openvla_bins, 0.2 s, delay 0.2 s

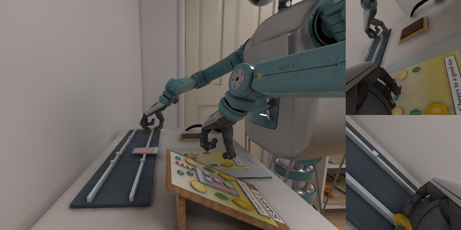R -94 73 852, 1 99 17, -100 1 -2, 9, tips 17 30 106, 18 65 107, 6 43 69. L 115 110 502, 1 99 17, 55 14 -82, 32, tips 16 -14 108, 16 -79 109, 6 -44 74. Base. Camera 234, -1 -98 -17

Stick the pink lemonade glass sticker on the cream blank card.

135 123 122 128 113 126 0 128 129 128 128 128 129 128 128 126 119 127 132 127 101 123 85 128 128 128 128 128 128 128 128 128 128 128 128
